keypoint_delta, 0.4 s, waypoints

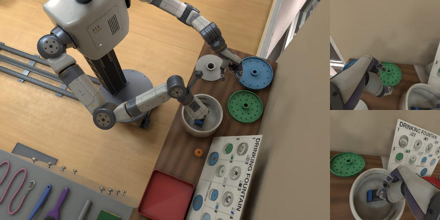R 133 1054 371, 23 96 17, 63 -1 -77, 9, tips 16 30 124, 15 62 125, 7 45 63, -10 43 56, -22 42 51. L 261 1005 508, -2 74 -67, -100 0 3, 31, tips 15 -15 124, 15 -78 125, 6 -43 74, -10 -40 66, -21 -39 59. Base. Camera 1177, -3 94 34, 100 4 0

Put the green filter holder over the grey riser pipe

R485445477527491517533489495t500493500i500508500m499500508r500498506l501498506 L535537466515506505505506511t500500500i500500500m500500499r500499499l500500499 B500500500
